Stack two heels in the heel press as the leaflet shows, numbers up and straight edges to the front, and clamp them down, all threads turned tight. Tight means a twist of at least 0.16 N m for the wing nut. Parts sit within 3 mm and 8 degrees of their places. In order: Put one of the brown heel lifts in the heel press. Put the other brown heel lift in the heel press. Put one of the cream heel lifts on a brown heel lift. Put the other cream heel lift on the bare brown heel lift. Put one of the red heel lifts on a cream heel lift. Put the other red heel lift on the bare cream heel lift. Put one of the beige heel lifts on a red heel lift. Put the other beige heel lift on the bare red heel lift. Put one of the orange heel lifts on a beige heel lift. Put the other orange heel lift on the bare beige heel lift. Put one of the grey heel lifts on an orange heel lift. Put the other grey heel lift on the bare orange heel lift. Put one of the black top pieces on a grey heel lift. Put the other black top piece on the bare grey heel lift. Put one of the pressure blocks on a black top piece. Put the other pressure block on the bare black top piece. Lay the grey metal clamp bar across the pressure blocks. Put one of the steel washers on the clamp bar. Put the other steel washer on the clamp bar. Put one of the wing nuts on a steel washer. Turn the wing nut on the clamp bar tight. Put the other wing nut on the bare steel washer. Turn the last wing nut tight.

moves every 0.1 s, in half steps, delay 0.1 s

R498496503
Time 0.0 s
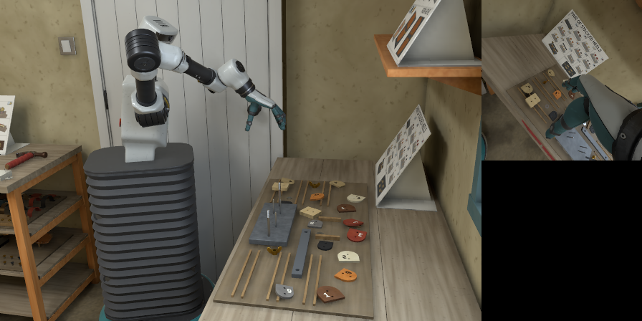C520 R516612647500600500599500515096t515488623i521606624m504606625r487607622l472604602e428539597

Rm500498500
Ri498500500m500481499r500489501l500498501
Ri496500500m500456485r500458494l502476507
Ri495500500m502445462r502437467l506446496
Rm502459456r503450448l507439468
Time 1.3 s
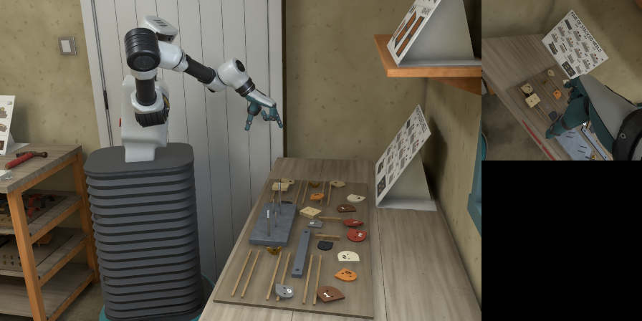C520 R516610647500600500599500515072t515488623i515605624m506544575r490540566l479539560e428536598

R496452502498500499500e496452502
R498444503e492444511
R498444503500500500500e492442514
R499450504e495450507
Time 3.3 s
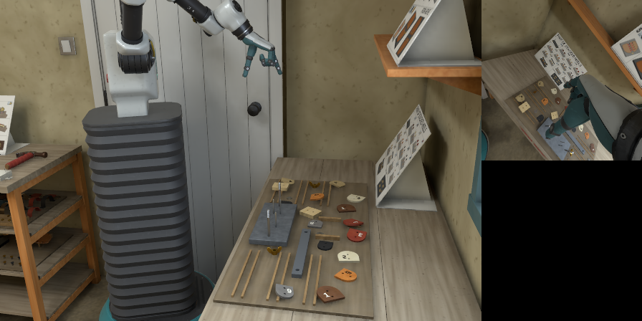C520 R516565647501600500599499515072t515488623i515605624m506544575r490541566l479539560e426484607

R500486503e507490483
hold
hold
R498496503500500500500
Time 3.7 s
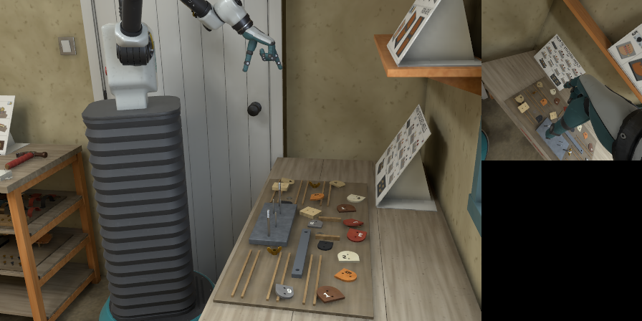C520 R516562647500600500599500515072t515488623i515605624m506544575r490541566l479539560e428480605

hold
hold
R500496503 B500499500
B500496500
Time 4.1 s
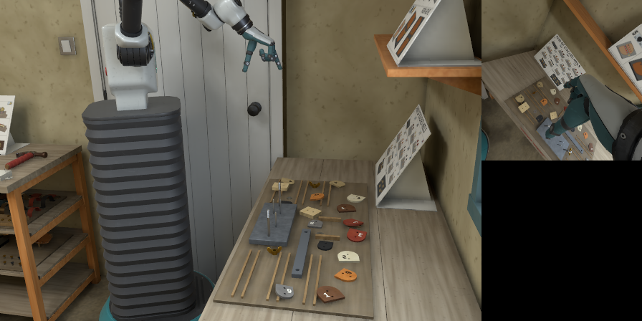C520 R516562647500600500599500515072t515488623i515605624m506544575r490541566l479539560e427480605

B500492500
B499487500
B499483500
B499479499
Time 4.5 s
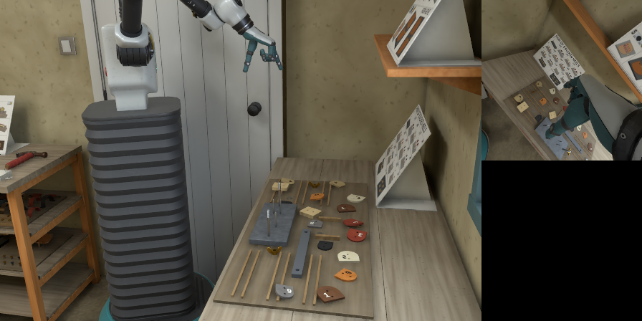C520 R517562643500600500599500515072t515488623i515605624m506544575r490541566l479539560e428481599

B499475499
B499471499
B499468500
B498465500
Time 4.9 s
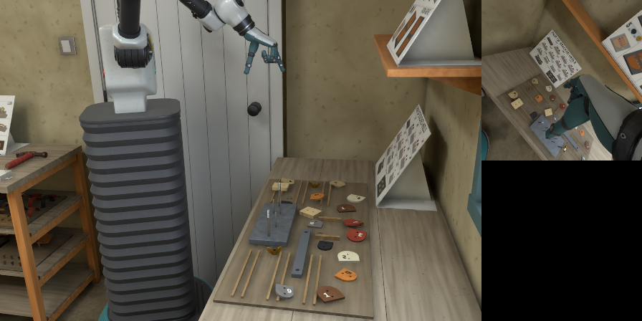C520 R517562633500600500599500515072t515488623i515605624m506544575r490541566l479539560e429481591

B498462499
B498458499
B498456499
B498455499
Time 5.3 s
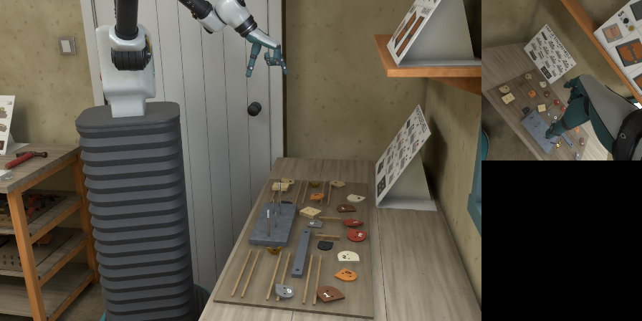C520 R519562617500600500599500514072t515488623i515605624m506544575r490541566l479539560e430481575

B498453499
B498451499
B498450500
B498450499
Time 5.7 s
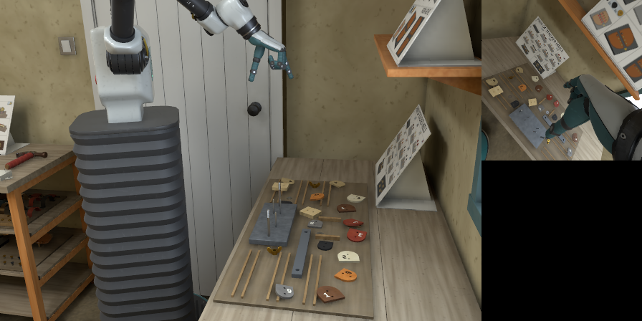C520 R521562593500600500599500514072t515488623i515605624m506544575r490541566l479539560e432480549

B498450499
B498449499
B498449499
B497450499
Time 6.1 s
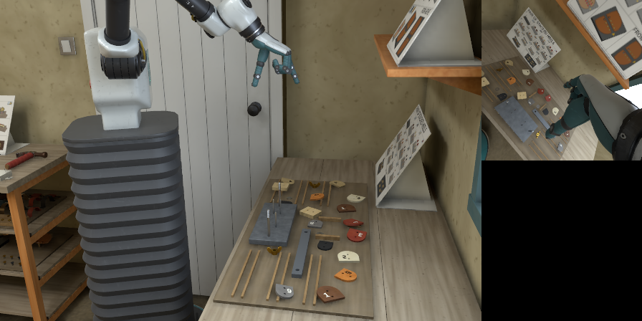C520 R523562572500600500599500514072t515488623i515606624m506544575r490541566l479539560e434480528

B497451499
B498453499
B498456499
B498458500
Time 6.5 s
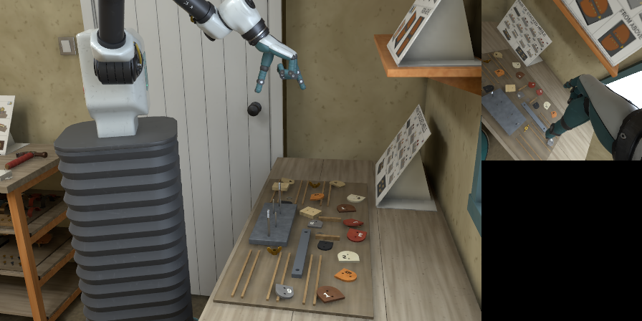C520 R525562550500600500599500514072t515488623i515605624m506544575r490541566l479539560e436480508

B498460500
B499463499
B499466499
B499469499
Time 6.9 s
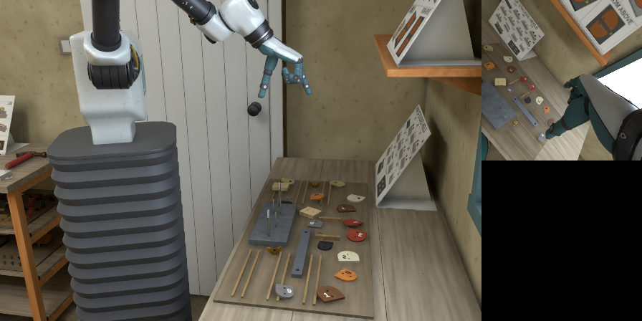C520 R526562536500600500599500514072t515488623i515605624m506544575r490541566l479539560e437480496

B498473500
B499477500
B499482500
B499485499
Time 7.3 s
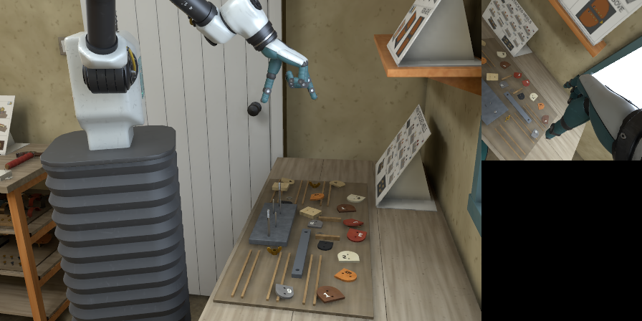C520 R527562523500600500599500513072t515488623i515605624m506544575r490541566l479539560e438480484

B499489500
B500494500
hold
hold
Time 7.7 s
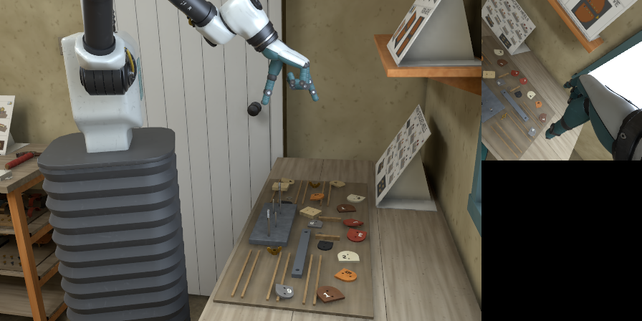C520 R527562518500600500599500513072t515488623i515605624m506544575r490541566l479539560e438480479

hold
hold
hold
hold
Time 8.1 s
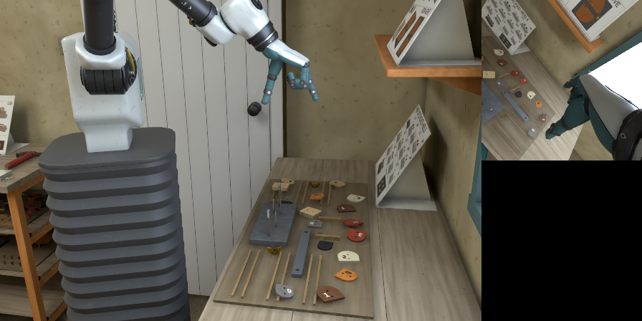C520 R527562519500600500599500513072t515488623i515605624m506544575r490541566l479539560e438480478

hold
R499500502
R499502502
R498504499500502503500
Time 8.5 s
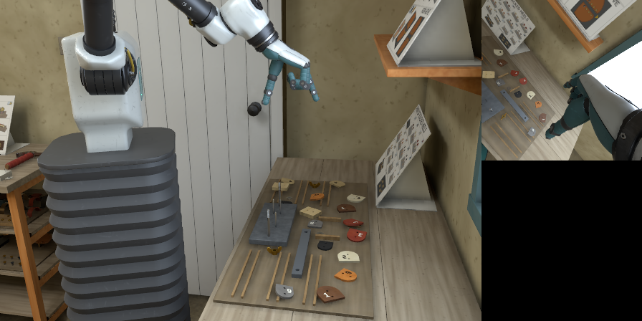C520 R527562518500600500599500513072t515488623i515605624m506544575r490541566l479539560e438481478

R498508496500504503500
R497510493500504503500
R497514490502506504500
R498516489502506504500
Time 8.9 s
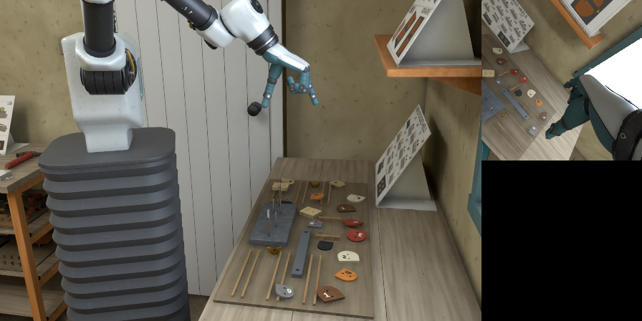C520 R527564517499600501599501511072t515488623i515606624m506544575r490541566l479539560e439483475

R496520488502506504500
R495522487502508504500
R495526487502508504500
R494528484502510504500
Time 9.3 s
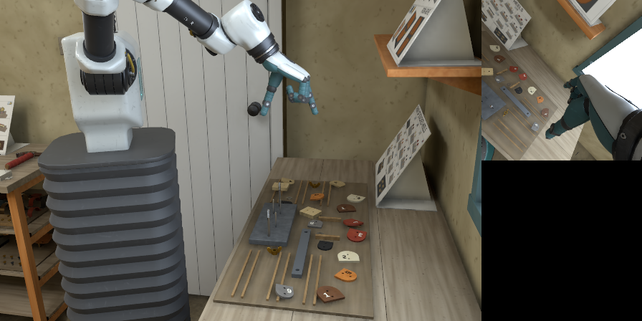C520 R526569514496600503600504506072t515488623i515606624m506544575r490541566l479539560e440490468

R493532483503510507500
R491534484503510507500
R491536484503512507500
R491538484504514505500
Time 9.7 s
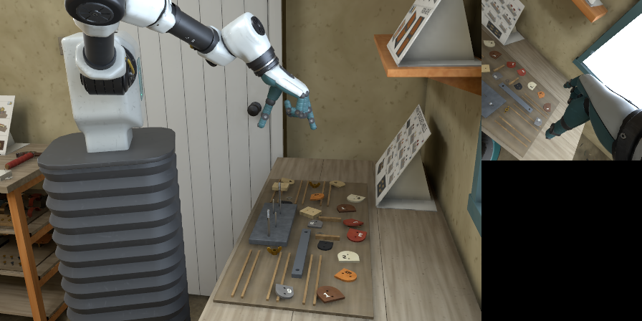C520 R524576510492600506600508499072t515488623i515606624m506544575r490541566l479539560e441501460

R490542483503514507500
R487544484503514507500
R486546485504516508500
R485548490504518508500
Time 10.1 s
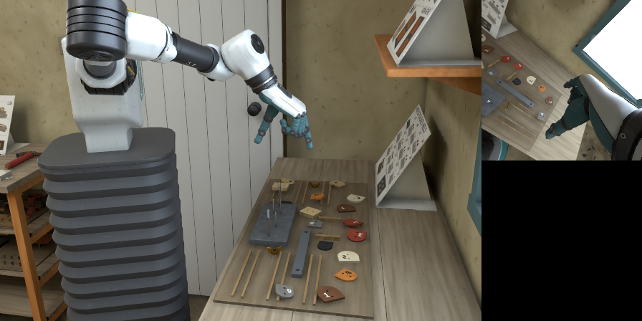C520 R522585506488599510599513489072t515488623i515606624m506544575r490541566l479539560e441518452

R484550489504518508500
R482550490503518507500
R484548491503518507500
R486546492503518507500
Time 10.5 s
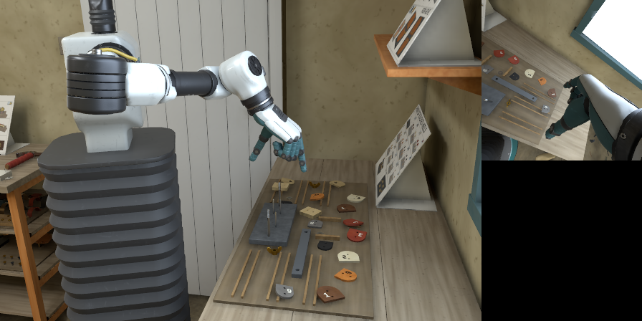C520 R518598502484597516595519475072t515488623i515606624m506544575r490541566l479539560e439544447

R490542493503518502500
R497538493501518498500e481612513
R506532492501516496500e483598520
R512526489499514492500e486594524
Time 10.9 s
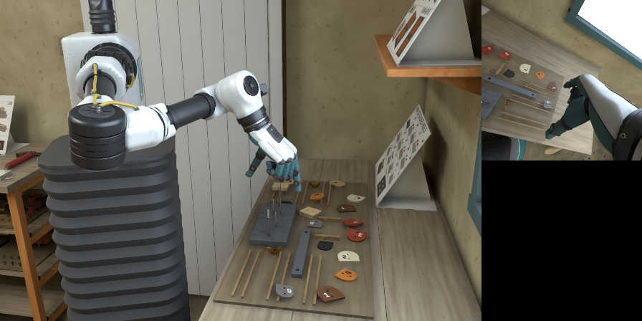C520 R516606500485597520591521465072t515488623i515606624m506544575r490541566l479539560e437562448

R519522487498514489500e486602534
R525518486498514486500e489596541
R526514484494514484500e491590548
R527516482493514485500
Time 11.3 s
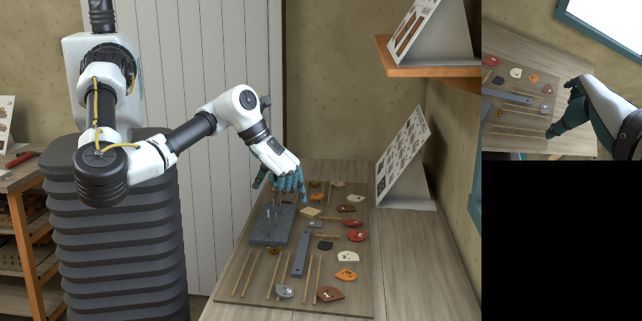C520 R520611497494598520588514455072t515488623i515606624m506544575r490541566l479539560e434582455

R523516484493516485500
R519514487492516487500
R514516490490516490500
R510518492492516494500
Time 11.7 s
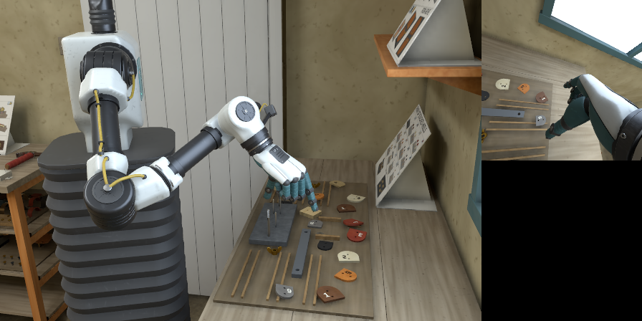C520 R525615492507599516584503445072t515488623i515606624m506544575r490541566l479539560e434600468

R505520496492514497500
R500520500492514497500
R497520505493514500500
R496518509493514503500
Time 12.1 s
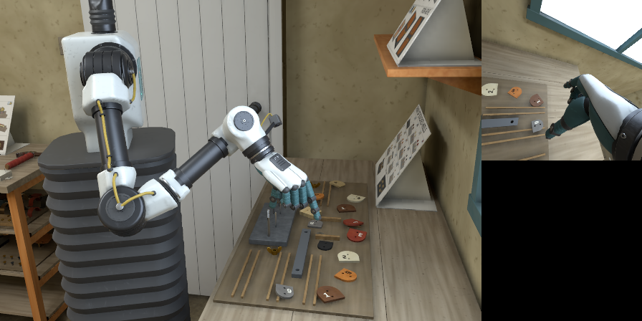C520 R526619491511599509577497436072t515488623i515606624m506544575r490541566l479539560e434613483

R494520513495514504500
R491518516495512504500
R490516518494510505500
R489514519495510507500
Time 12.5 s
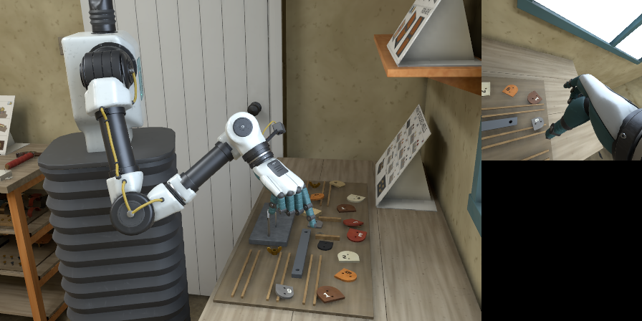C520 R524624493509600504570496429072t515488623i515606624m506544575r490541566l479539560e436622501

R489512519498508506500
R489510519498508506500
R489508519498506506500
R491506520498506506500
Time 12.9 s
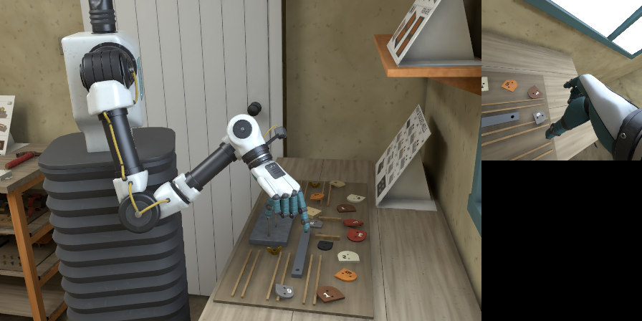C520 R522627496505600502566498425072t515488623i515606624m506544575r490541566l479539560e437624509

R492504519497504505500
R494504515498504503500
R494502513499502504500
R496500509
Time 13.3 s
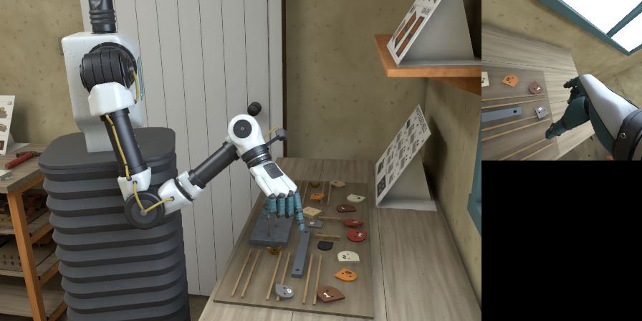C520 R521629499502600500563499423072t515488623i515606624m506544575r490541566l479539560e438625518

R495500507499502502500
hold
hold
hold
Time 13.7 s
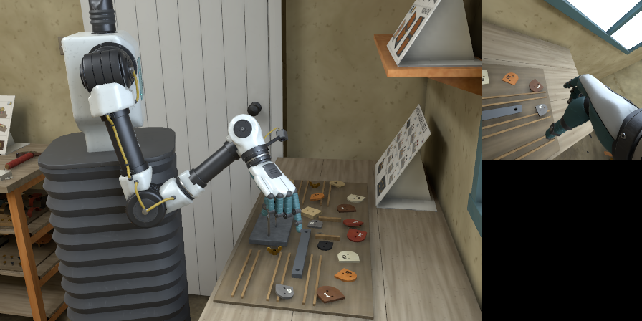C520 R520629500500600500563500422072t515488623i515606624m506544575r490541566l479539560e438625520

hold
R500496503
R499494504
hold
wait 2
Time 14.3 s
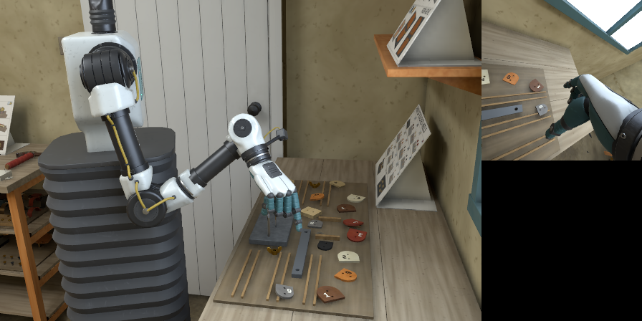C520 R520629501500600500563500422072t515488623i515606624m506544575r490541566l479539560e438625521

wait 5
R517498497500504503500t500510502i500490502
R535498488499510504500t500512501i500489501
R557496479498516506500t500513501i500487500
R570498473500522507500t500509497i500489492
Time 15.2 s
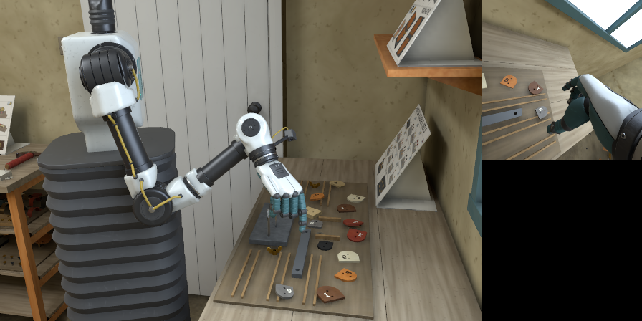C520 R524629499498600500559501419056t515498625i515595625m506544575r490541566l479539560e442624520

R572508474500522507500t500510492i500487486
R564522479500520507500t500510486i500495492
R555550480500518507500t500503494i500497493
R547576482499514504500t500503493
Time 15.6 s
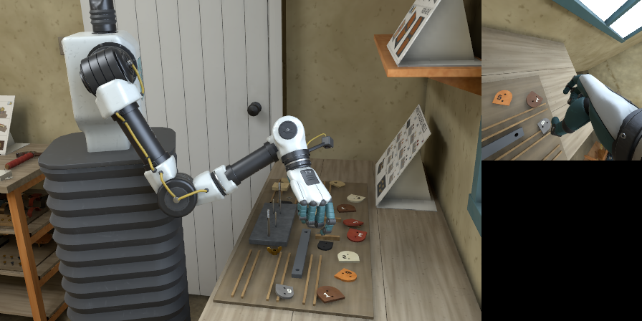C520 R539633493492600501545505411036t516512614i515582614m506544575r490541566l479539560e458618519

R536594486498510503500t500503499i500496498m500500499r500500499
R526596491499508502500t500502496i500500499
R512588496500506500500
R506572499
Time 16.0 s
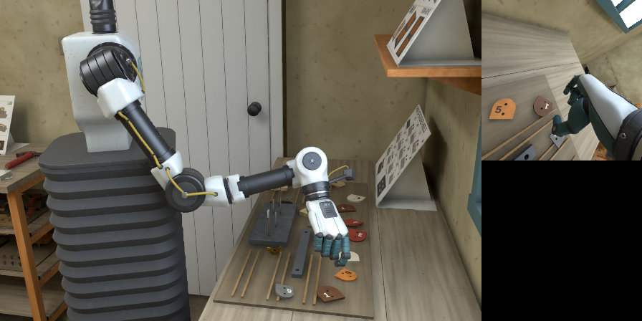C520 R546653490488599502538506408033t516514611i516580611m506544574r490541566l479539560e463616520

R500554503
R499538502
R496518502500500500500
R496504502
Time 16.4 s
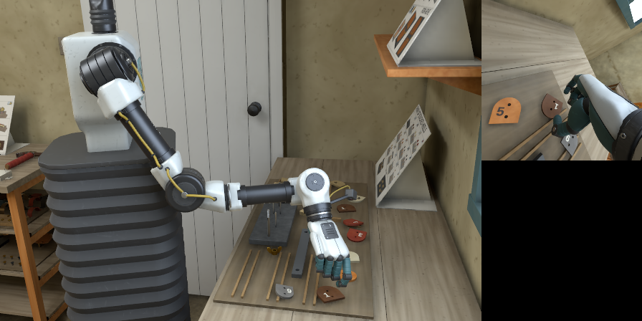C520 R547664490489599502538506407034t516513610i516581611m506544574r490540566l479539560e462616521

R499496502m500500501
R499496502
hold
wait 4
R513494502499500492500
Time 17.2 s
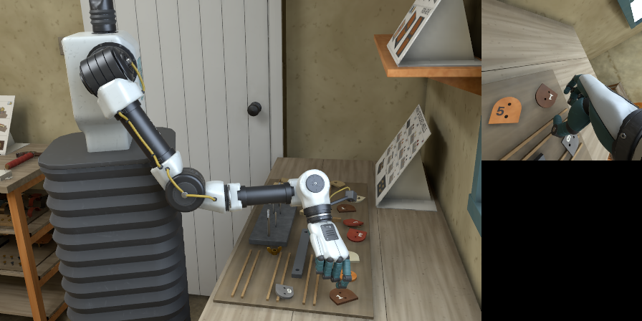C520 R547664490489599502537506407034t516513610i516581611m506544575r490540566l479539560e462616521

R527492500499498484500
R529498501497498483500
R522504500498498486500
R510504502
